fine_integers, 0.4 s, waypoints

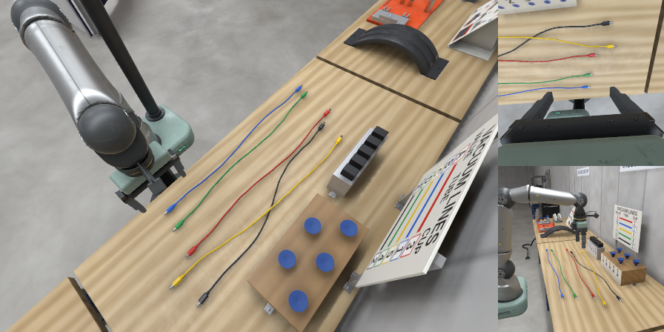R 458 -78 318, 0 0 -100, 0 -100 0, 110. Base. Camera 794 -98 822, -37 34 -86, 74 67 -6
45848,-7781,31820,-31401,2,3,11000,0,0,0

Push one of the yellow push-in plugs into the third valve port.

45849,-7704,31829,-31416,1,0,11000,1,11294,0
